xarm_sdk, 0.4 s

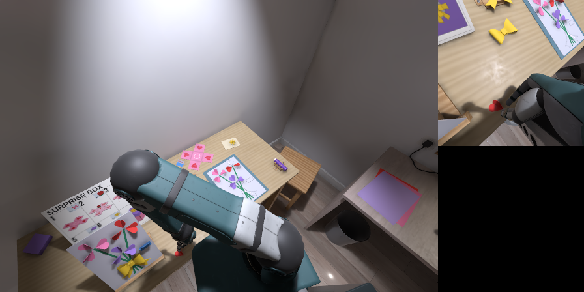R 210 266 60, -33 51 -80, 43 -67 -60, 2, tips 15 34 124, 16 60 125, 7 43 74. Base. Camera 13 152 962, 61 -17 -78, -28 -96 0
arm.set_servo_cartesian([209.5, 266.5, 60.3, -143.0, 0.0, 32.8])
arm.set_gripper_position(21)
arm.move_thumb(15.2, 34.1, 124.4)
arm.move_index(15.6, 59.7, 125.5)
arm.move_middle(6.6, 43.3, 73.9)
base.move(0.0, 0.0, 0.0)

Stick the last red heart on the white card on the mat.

arm.set_servo_cartesian([218.4, 275.2, 33.3, -143.0, 0.1, 33.4])
arm.set_gripper_position(20)
arm.move_thumb(15.2, 33.8, 124.1)
arm.move_index(15.5, 59.7, 125.3)
arm.move_middle(6.6, 43.3, 73.7)
